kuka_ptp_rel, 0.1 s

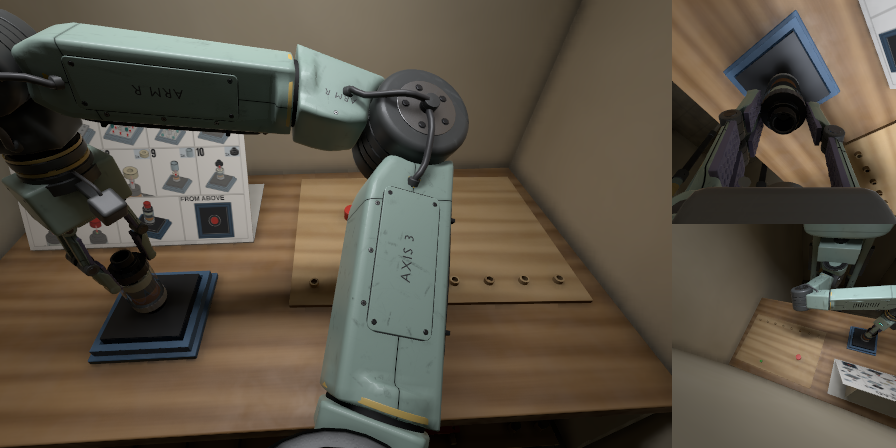R joints 22 113 -68 112 -60 100 -137, 527 261 135, 0 0 -100, 81 -58 0, 46. Torso joints 589. Base. Head -3 43. Camera 238 -4 463, 72 -4 -69, -5 -100 0

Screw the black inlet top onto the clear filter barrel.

PTP_REL {A1 0.13, A2 0.34, A3 -0.18, A4 -0.13, A5 0.28, A6 -0.25, A7 11.58}
GRIP(36.7)
